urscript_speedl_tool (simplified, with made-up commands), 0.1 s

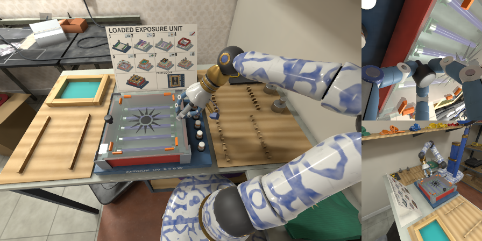R 2 456 371, -54 84 -7, -84 -54 -1, 18, tips 0 -14 144, 16 9 146, -16 10 145. Base. Head -5 53. Camera 580, 0 80 60, 100 0 0

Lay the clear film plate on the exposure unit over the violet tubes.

speedl(in_tool([0.001, -0.004, 0.014, 0.08, -0.03, -0.02]), a=5)
rq_move(178)
set_thumb([0.000, 0.000, 0.000])
set_index([0.000, 0.000, 0.000])
set_middle([0.000, 0.000, 0.000])
set_base([0.000, 0.000, 0.00])
set_head([0.00, 0.00])
